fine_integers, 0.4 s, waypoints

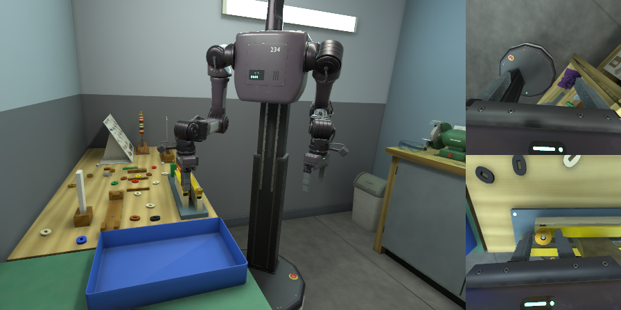R 389 -206 883, 0 -1 -100, -70 -71 1, 38. L 222 241 911, 0 0 -100, 93 -36 0, 110. Base. Camera 1185 283 1252, -90 -35 -26, -37 93 5
38948,-20576,88290,28976,-11858,65,3780,22167,24069,91092,25896,17775,-67,11000,0,0,0

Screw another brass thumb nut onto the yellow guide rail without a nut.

38955,-20607,88280,30243,-8108,69,0,22197,24096,91082,25899,17776,-57,11000,8,8,2
